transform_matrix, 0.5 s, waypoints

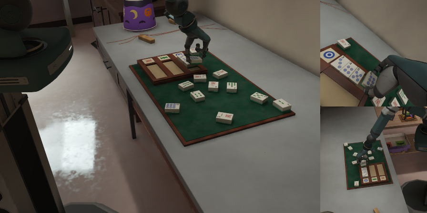R 544 322 944, -16 3 -99, 91 39 -14, 25, tips 15 18 124, 15 73 125, 6 43 63. Base. Camera 489 -762 1412, -7 84 -53, 100 5 -6
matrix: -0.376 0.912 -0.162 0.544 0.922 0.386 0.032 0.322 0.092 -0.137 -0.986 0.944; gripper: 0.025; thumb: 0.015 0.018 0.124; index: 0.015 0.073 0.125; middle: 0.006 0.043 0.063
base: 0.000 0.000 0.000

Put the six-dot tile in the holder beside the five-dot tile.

matrix: -0.373 0.915 -0.155 0.544 0.923 0.383 0.040 0.325 0.096 -0.128 -0.987 0.931; gripper: 0.010; thumb: 0.016 0.029 0.122; index: 0.016 0.063 0.124; middle: 0.006 0.044 0.063
